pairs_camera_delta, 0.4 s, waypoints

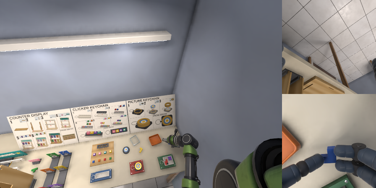R 227 381 869, 2 51 86, 95 25 -17, 13, tips 0 -15 130, 12 15 131, -12 15 131. L -583 648 443, -33 72 61, -49 42 -76, 126, tips 0 75 145, 12 -74 147, -12 -74 147. Base. Camera 1751, 0 -72 -69

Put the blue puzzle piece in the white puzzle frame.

R: position x=-6 y=+70 z=-71 rotation rx=-6.4 ry=-16.9 rz=-21.2 grip=-13 thumb thumb_x=+0 thumb_y=+4 thumb_z=-2 index index_x=+0 index_y=-3 index_z=-1 middle middle_x=+0 middle_y=-3 middle_z=-1 | L: position x=+0 y=+0 z=+0 | base forward=+0 left=-1 turn_left=+0.0
